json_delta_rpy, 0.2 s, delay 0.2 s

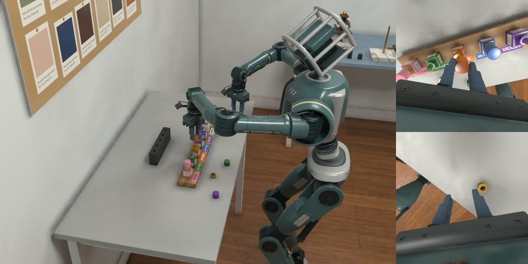R 379 -265 87, -1 0 -100, 83 -56 -1, 40. L 523 70 130, 1 0 -100, -50 -87 0, 26. Base. Camera 141 1683 1208, 19 -82 -54, -98 -22 0

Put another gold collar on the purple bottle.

{"right": {"position": {"x": 8.2, "y": -14.9, "z": -19.5}, "rotation": {"roll": 0.1, "pitch": 0.3, "yaw": 10.0}}, "left": {"grip": 0.00}}
